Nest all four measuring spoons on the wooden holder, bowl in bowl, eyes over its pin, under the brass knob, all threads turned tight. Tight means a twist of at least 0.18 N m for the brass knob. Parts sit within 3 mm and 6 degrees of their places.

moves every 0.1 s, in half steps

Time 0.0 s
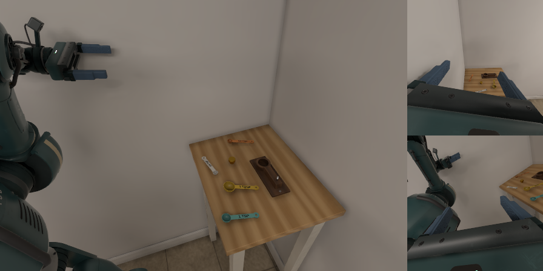C540 R453585273483512598594533512110e437645195 L433549392596517522518521404110e422518322

hold
R500494500 L500494500
R500482500e500482500 L500480500e500482500
R500466500e498464499 L500464500e500464500
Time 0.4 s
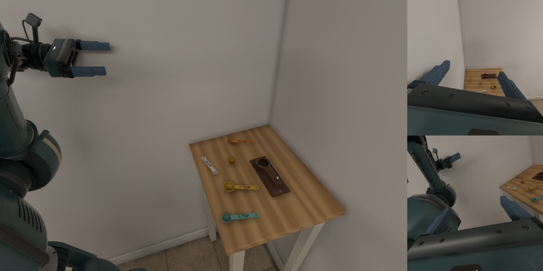C540 R454581273483512598593533512110e437643195 L433546392596517522518521404110e422517322

R500454500e503454500 L500454500e500456500
R500450500e508454499 L500452500e500458497
R500454500e506456499 L500454500e500460497
R500464500e497462500 L500462500e500460500
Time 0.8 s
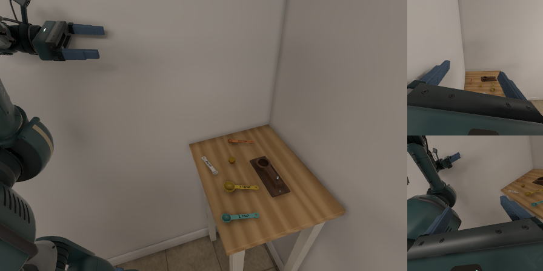C540 R454571273483512598594533512110e439633195 L433536392596517522518522404110e422508321

R500476500e486472502 L500476500e501462506
hold
hold
hold
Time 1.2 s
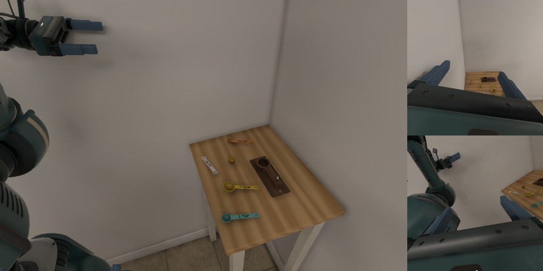C540 R454569273483512598593533512110e437630195 L433534392596517522518521404110e422503322

hold
hold
B500500498
L500500500 B499501492
B499502482
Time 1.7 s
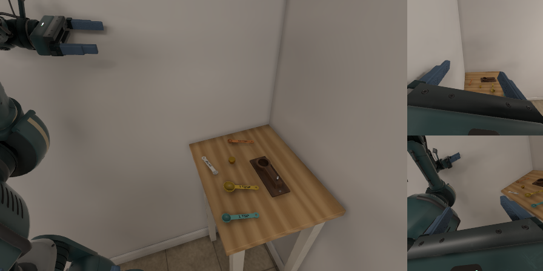C540 R453569272484512598594533511110e436629195 L434534392596517521517522404110e422503322

B498503471
B497504461
B497505451
B497506443
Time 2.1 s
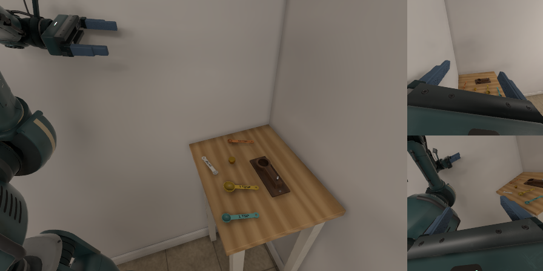C540 R450569265495512599594533500110e424629191 L445534386598517510506521403110e425503318

B496506437
B495507431
B495507426
B495508423
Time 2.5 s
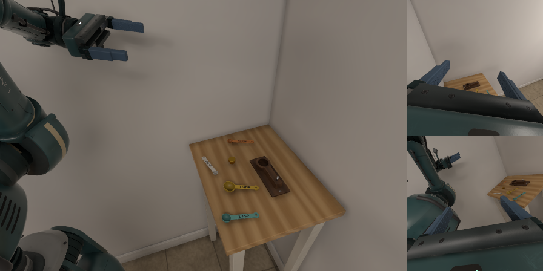C540 R443569254516512598592533481110e402629186 L463534373598517489485521403110e430503310

B495508423
B496508424
B496508425
B495507429
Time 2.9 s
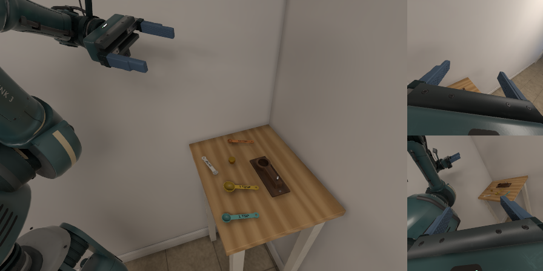C540 R433569243539512591585533459110e377629187 L480534355593517466463521410110e433503301

B495507433
B496506440
B497505447
B498504456
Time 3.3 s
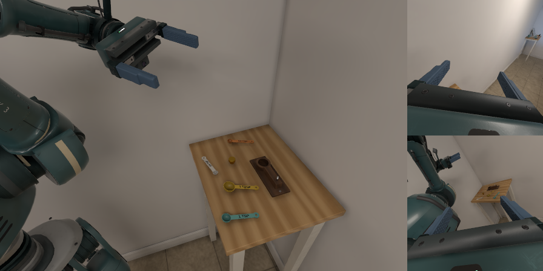C540 R422569236555512582576533444110e357629192 L490534337585517449447521418110e433503293

B498504465
B498503475
B499501486
hold
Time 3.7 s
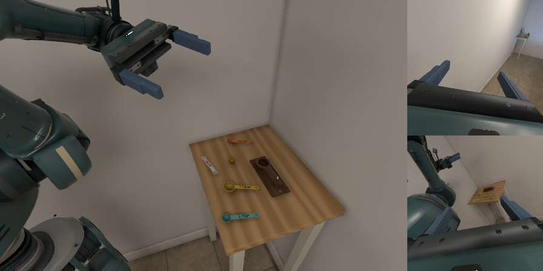C540 R417569234562512578571533438110e348629195 L493534329580517443440521423110e433503290

hold
hold
hold
hold
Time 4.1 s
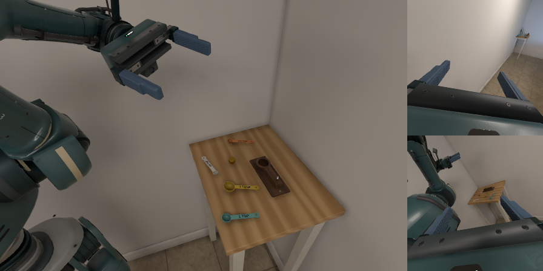C540 R417569234562512578571533438110e349629195 L493534329580517443440521423110e433503290

hold
L505514504501498506460
L510534510502498514460
L517558517503496522460
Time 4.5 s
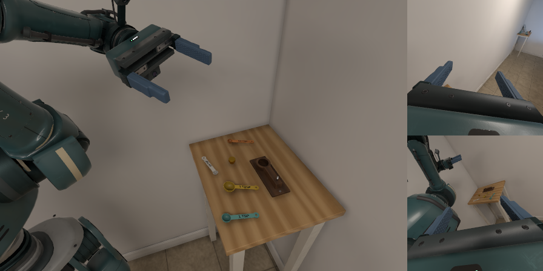C540 R417569234562512578571533438110e349629195 L494539330579523444440518422094e436503291

L524576525503492530460
L528594530503488537460e550504519
L530606534506486542500e547504524
L530610537507484545500e563518516
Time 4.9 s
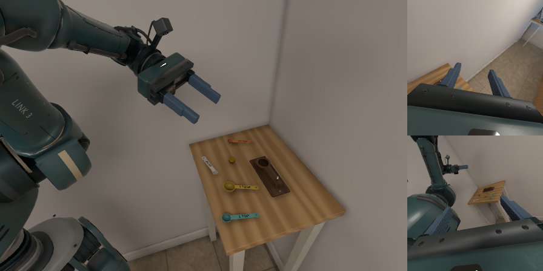C540 R417569234562512578571533438110e349629195 L501560337574547452444504417058e447504295

L530610537506482542500
L531610535508480540500
L530610537509480541500
L527608537510478540500
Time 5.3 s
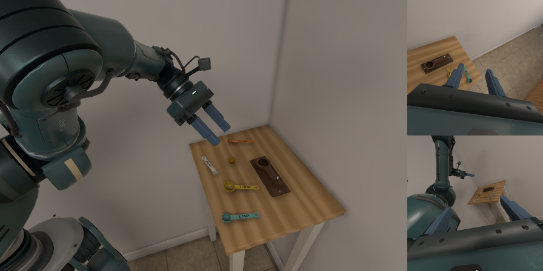C540 R417569234562512578571533438110e349629195 L508585345561571465458492410050e465514296

L527608537510476540500e561562495
L527606537512476538500
L526604539513474537500
L526604539514472535500
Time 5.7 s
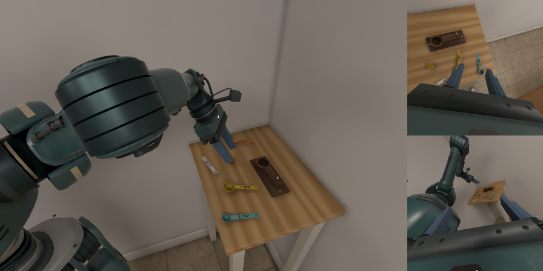C540 R417569234562512578571533438110e349629195 L514609354543589482478491403050e478530295

L527602537514474532500
L524594535515476531500
L519578531514478525500
L513556522510484517500
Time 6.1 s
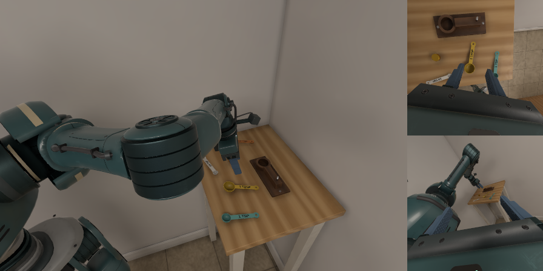C540 R418569234562512578571533438110e349629195 L519628361525597497497498400050e487547295

L508534513507490510500
L504516505
hold
L500500500500500500500
hold
L500500500500500500482
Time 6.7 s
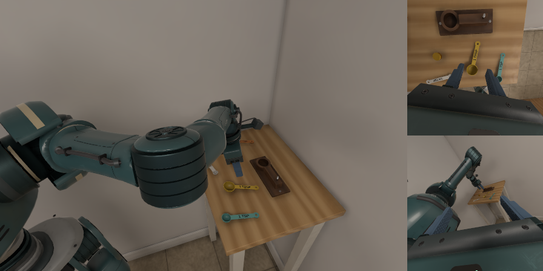C540 R417569234562512578571533438110e349629195 L520632362521598500500500400050e488551295

L500506500501500496500
L498516499500500490500
L498532499500500480500e504502508
L497544500498500472500
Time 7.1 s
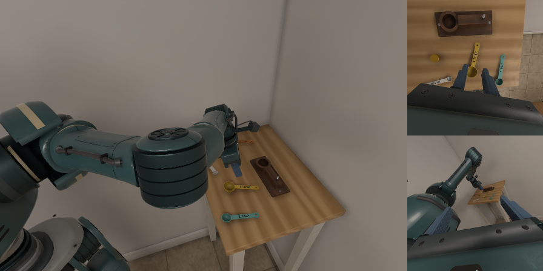C540 R417569234562512578571533438110e349629195 L520636362529596500500500400032e488552295

L496548499498500469500
L494546501501500471500
L497534500502500477500
L497520500501500486500
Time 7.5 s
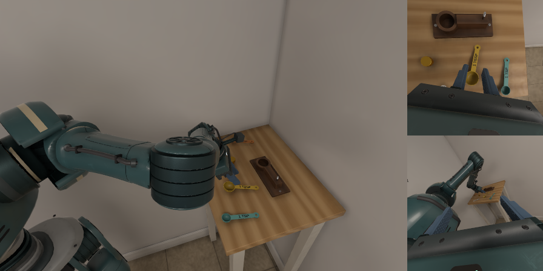C540 R417569234562512578571533438110e349629195 L519645362548587500500500400032e491558298

L499508502500500493500
hold
L500500500
hold
L501502498
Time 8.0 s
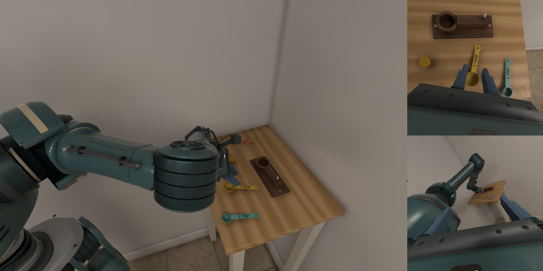C540 R417569234562512578571533438110e349629195 L519646362551586500500500400032e491560298

L506510499
L511520498
L517532500e506518509
L522538501e508518513
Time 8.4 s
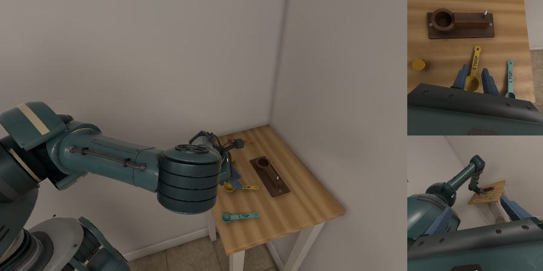C540 R417569234562512578571533438110e349629195 L522652362551586500500500400032e492563299

L519532501e506518509
L513524499
L507512498
hold
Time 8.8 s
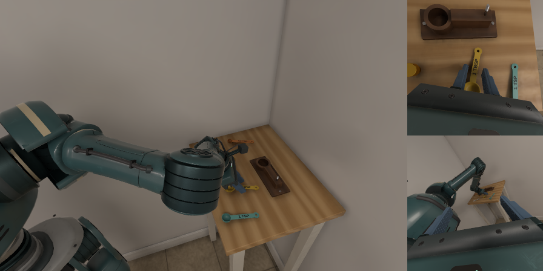C540 R417569234562512578571533438110e348629195 L524656362551586500500500400032e493566300

hold
L500500500500500500475
hold
hold
hold
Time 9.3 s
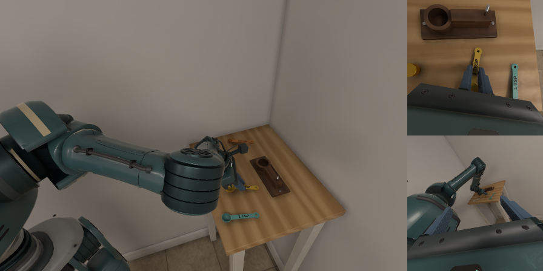C540 R417569234562512578571533438110e348629195 L524656362551586500500500400014e492566300

hold
hold
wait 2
L500488500
L502472501
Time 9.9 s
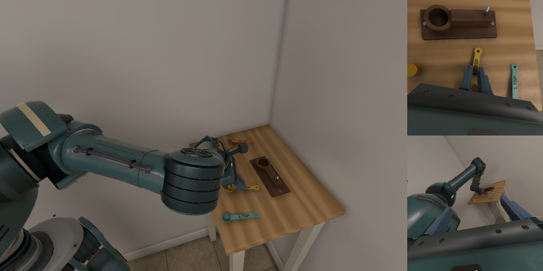C540 R417569234562512578571533438110e348629195 L524655362551586500500500400013e492565300

L503448502498506499500
L511428505500514497500
L533426516499540494500e511466535
L552434528496566492500e526484576
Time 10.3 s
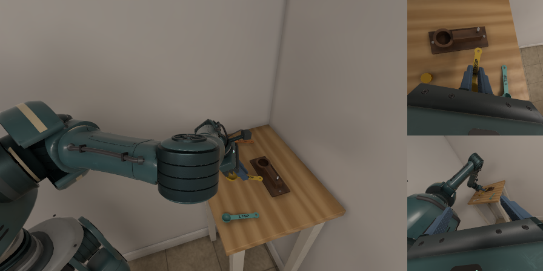C540 R417569233562512578571533438110e348629195 L527641363552585492485500401013e493558302

L559460538494580491500e533516604
L558486540495584489500e530536618
L552500538493580490500
L547506534492572491500
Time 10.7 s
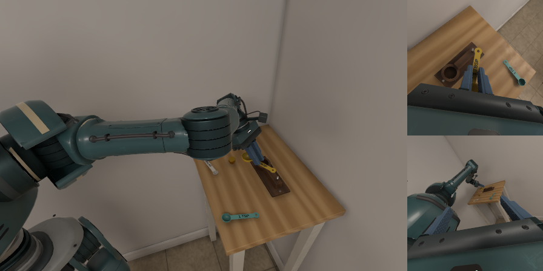C540 R417569234562512578571533438110e348629195 L540636372542581458430499428013e499564327

L540512530493562492500
L534518525495552494500
L527522520495542496500
L519522514497530498500
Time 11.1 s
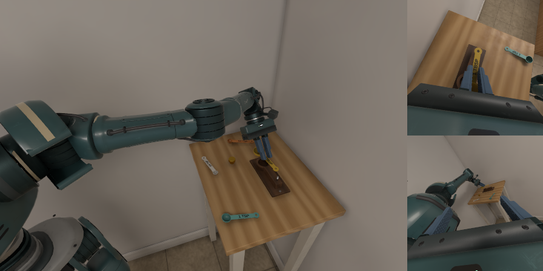C540 R417569234562512578571533438110e348629195 L547640377523577441407499463013e496574350

L513518509497518498500
L508508503500508497500
hold
hold
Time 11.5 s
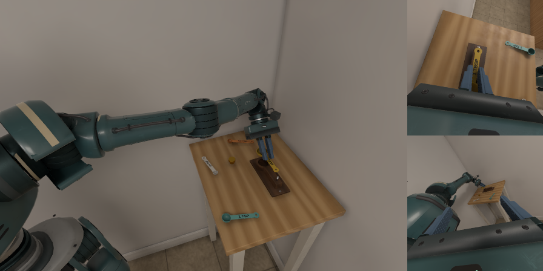C540 R417569234562512578571533438110e348629195 L548642379518577438404500472013e494577356

hold
L503504492
L505508484499502502500
L505508476
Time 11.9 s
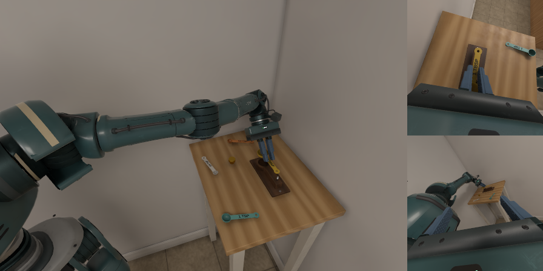C540 R417569234562512578571533438110e348629195 L549643377518576438404500472013e494578355

L504508478
L504508488
L501508498
L500508500
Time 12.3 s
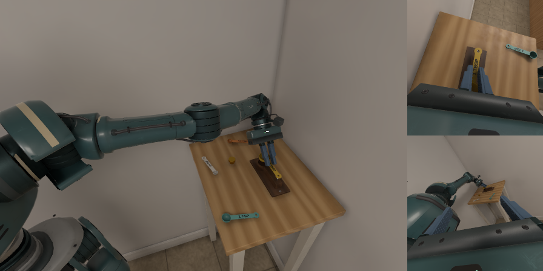C540 R417569234562512578571533438110e348629195 L550645374517577438404500472013e495578353

L500508500
L500512500
L500516500
L500518500
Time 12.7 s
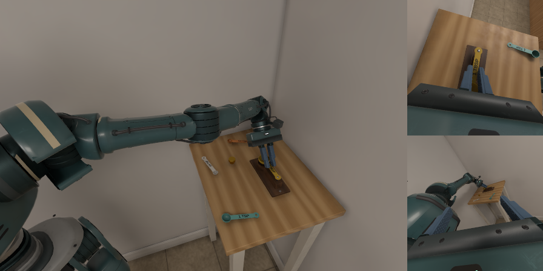C540 R417569234562512578571533438110e348629195 L550647374517576438404499472013e494580354

L500514500
L499508502
hold
hold
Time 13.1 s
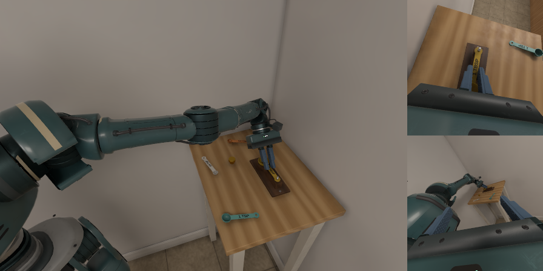C540 R417569234562512578571533438110e348629195 L550649374518576438404500472013e494581355

L500500500500502500515
hold
L500500500500500500500
hold
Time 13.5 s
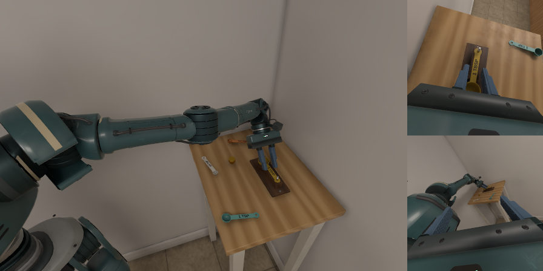C540 R417569234562512578571533438110e348629195 L550649374517576438404500473028e494582355

hold
hold
L501488498500498500504
L498478496500496500500
L489474485503486500500
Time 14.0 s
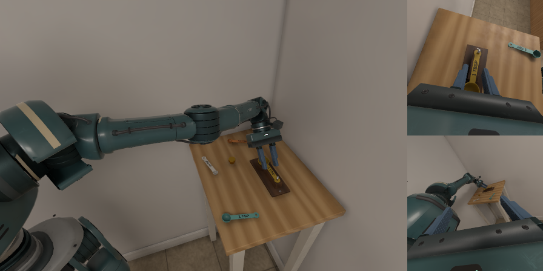C540 R417569234562512578571533438110e348629195 L549647374518576438404500471032e495579353

L481472471506474502500
L476470462508468503500
L468480456508458506500
L459492450508450506500
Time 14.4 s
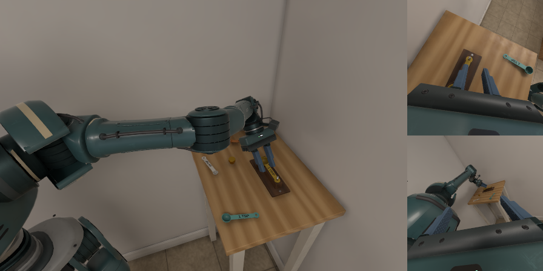C540 R417569234562512578571533438110e348629195 L544641366531580449415500448032e499568331

L453498443510444507500
L444500434509434511500
L434502424509422514500
L426508421510418517500
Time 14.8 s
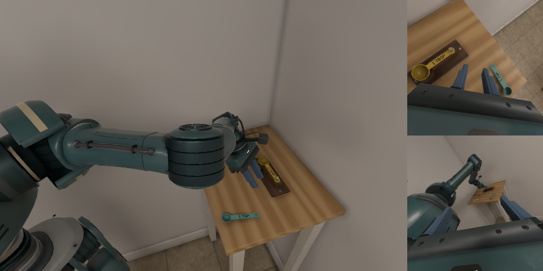C540 R418569234562512578571533438110e348629195 L532641352546585474451500413032e493558302

L424512424507420518500
L433520436504432515500
L447526451501446513500e440478436
L466526468500464510500e463486466
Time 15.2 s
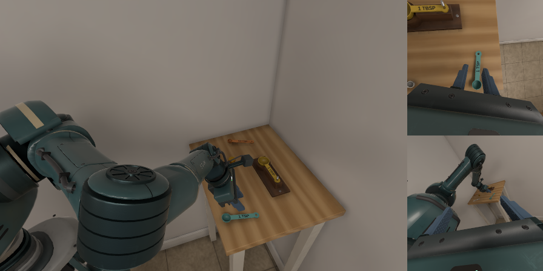C540 R417569234562512578571533438110e349629195 L518645337543590501502500400032e476551279

L481518481501482506500e482496484
L492510491500492503500
hold
hold
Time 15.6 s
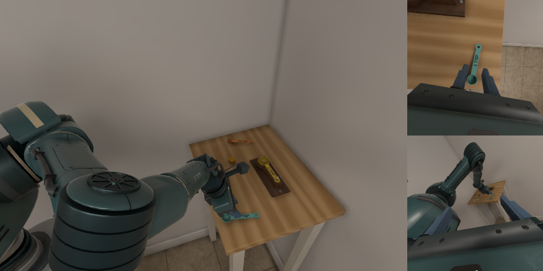C540 R417569234562512578571533438110e349629195 L516647335540591505511500401032e474551276

L500502500
L504510501
L509522502498500499500
L513534499
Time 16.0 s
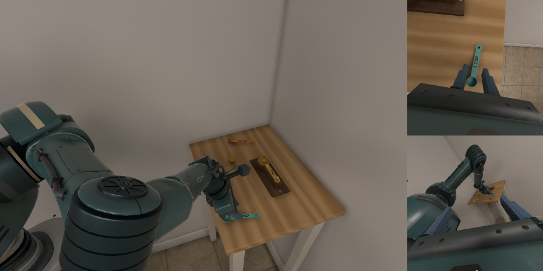C540 R417569234562512578571533438110e349629195 L517651335541591504511500401032e475553277

L516540499
L513534502
L510524503
hold
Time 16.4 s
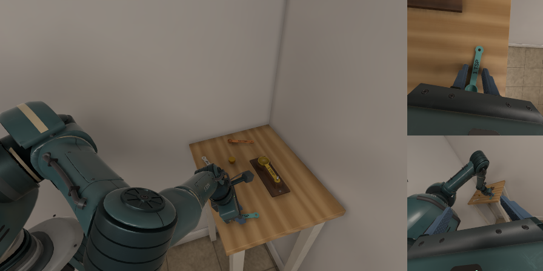C540 R417569234562512578571533438110e349629195 L520657335541591504511500401032e477560278

L501502498
L500500500500500500475
L500500500e504494505
hold
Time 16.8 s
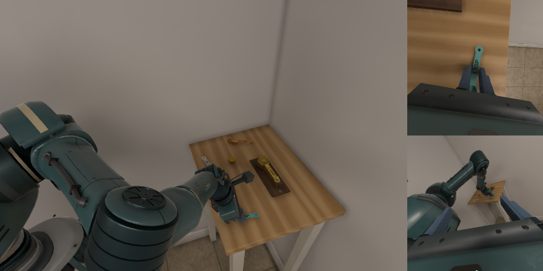C540 R417569234562512578571533438110e349629195 L520657335541591504511499401014e478560278

hold
hold
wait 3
L500488500
L500474500
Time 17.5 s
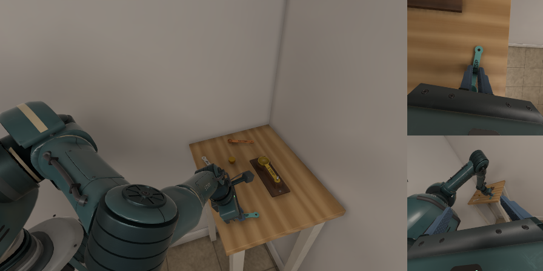C540 R417569234562512578571533438110e349629195 L520656335541591504511499401013e478559278

L503450502500504500500
L510430510500510500500e496444512
L525424531501530498500e517448535
L541430552500552497500e543470564
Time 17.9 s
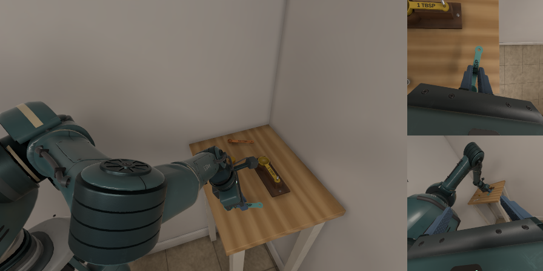C540 R417569234562512578571533438110e349629195 L522642338542591500500500400013e478549281

L554454572496568495500e567498594
L560480584496578495500e577520621
L562494588496582492500
L559500588496582492500
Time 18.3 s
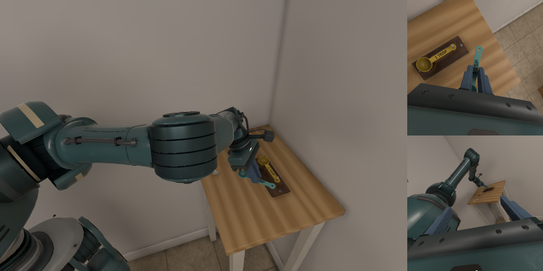C540 R417569234562512578571533438110e349629195 L535636356537589475445499416013e493552307

L551506582495576494500
L546512576496568495500
L540520564496558495500
L534526552495548496500
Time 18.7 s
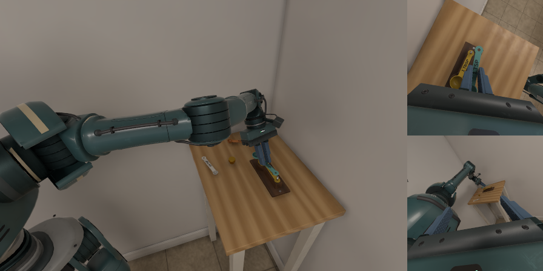C540 R417569234562512578571533438110e349629195 L545639372521588456410499456013e499564336

L526524536497532498500
L516520522500518497500
L508512506500508497500
hold
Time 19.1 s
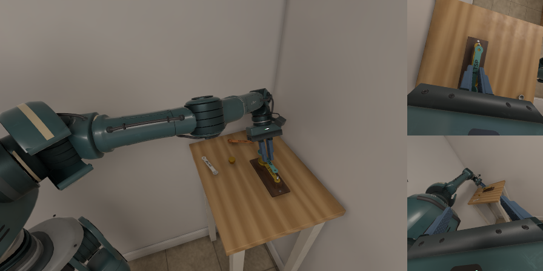C540 R417569234562512578571533438110e349629195 L548643378514587452404500473013e497571349

L501500498500500500500
hold
hold
L503502492
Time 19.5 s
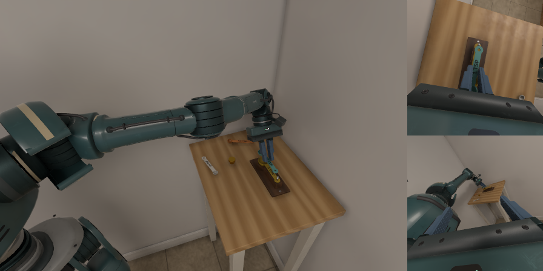C540 R417569234562512578571533438110e349629195 L548643378513587452404500473013e497571349

L506504485
L507506480
L507506480
L504506488
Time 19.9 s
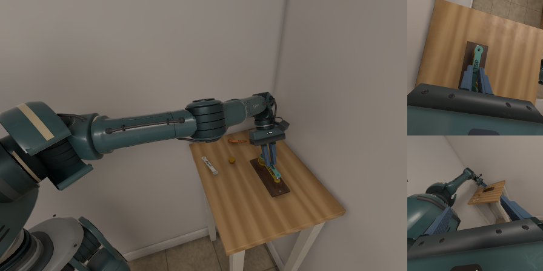C540 R417569234562512578571533438110e349629195 L550644374514587452404500473013e497571346

L501506496
L500506500
L500508500
L499510502
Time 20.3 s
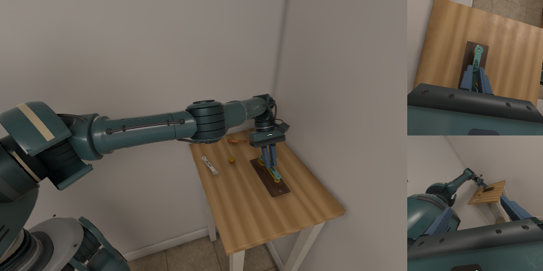C540 R417569234562512578571533438110e349629195 L550646374513587452404500473013e497572346

L500512500
L500514500
L500514500
hold
